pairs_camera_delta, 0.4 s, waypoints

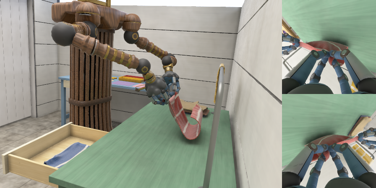R 139 43 1335, 46 67 59, 69 -68 24, 5, tips 0 -14 178, 8 -2 174, 2 11 177, -14 0 178. L 219 0 1553, 7 88 -47, -31 47 83, 6, tips 0 13 178, 7 1 175, 2 -12 178, -15 -1 178. Base. Camera 1343, 7 -97 -22

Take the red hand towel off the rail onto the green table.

R: position x=-117 y=+48 z=+51 rotation rx=+0.5 ry=-1.6 rz=+10.7 grip=-5 thumb thumb_x=+0 thumb_y=+11 thumb_z=-6 index index_x=-7 index_y=+2 index_z=-5 middle middle_x=-2 middle_y=-15 middle_z=-9 ring ring_x=+16 ring_y=+0 ring_z=-9 | L: position x=-117 y=+47 z=+53 rotation rx=+6.6 ry=-2.1 rz=+8.2 grip=-6 thumb thumb_x=+0 thumb_y=-11 thumb_z=-6 index index_x=-11 index_y=-1 index_z=-7 middle middle_x=-2 middle_y=+16 middle_z=-10 ring ring_x=+16 ring_y=+1 ring_z=-9 | base forward=+0 left=+0 turn_left=+0.0
